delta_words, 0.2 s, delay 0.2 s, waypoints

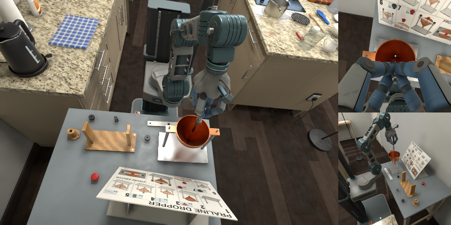R 186 489 306, 6 96 -27, -80 21 56, 6, tips 0 -12 156, 12 0 156, 0 13 157, -13 0 156. Base. Camera 846, 12 85 51, 99 -14 0

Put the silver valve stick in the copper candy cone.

R left 9 down 56 near 2 tipaway 5 tipleft 1 close 6t500508496i482502489m499479488r520502487 B500500499
